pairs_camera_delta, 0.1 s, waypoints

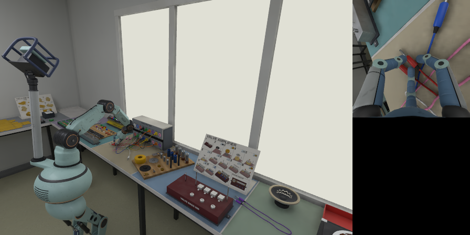R -593 243 1909, -62 69 37, 75 66 2, 24, tips 0 -20 147, 18 10 147, -17 10 147. Base. Camera 857, 2 -95 -31

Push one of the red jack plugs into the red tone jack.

position x=+7 y=+4 z=-1 rotation rx=-0.2 ry=+1.5 rz=+0.6 grip=+1 thumb thumb_x=+0 thumb_y=+0 thumb_z=+0 index index_x=+1 index_y=+0 index_z=+0 middle middle_x=-1 middle_y=+1 middle_z=+0 | base forward=+0 left=+0 turn_left=+0.0
